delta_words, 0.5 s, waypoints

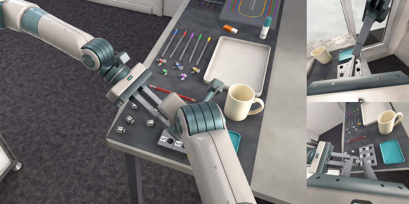R 57 596 488, -9 75 66, 72 51 -47, 36. L 39 620 498, 73 50 -47, -54 0 -84, 18. Camera 742, 0 74 68, 100 0 0

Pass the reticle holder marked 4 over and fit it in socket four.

R tipright 1 close 36 L right 0 tipaway 0 close 18
